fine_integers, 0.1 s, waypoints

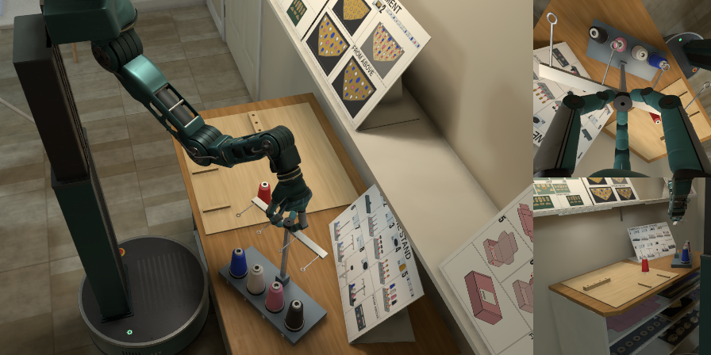R 426 -460 325, 0 0 -100, -34 94 0, 27, tips 0 -21 152, 20 11 153, -19 11 153. Base. Camera 90 -1262 1440, 21 64 -74, 96 -28 4
42599,-46014,32452,-5476,30930,-44,2723,0,-2085,15237,1965,1135,15266,-1923,1110,15317,0,0,0

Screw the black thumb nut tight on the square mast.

42585,-45984,32406,-5153,30973,34,1146,0,-1863,15235,1789,964,15248,-1650,941,15281,90,0,-1
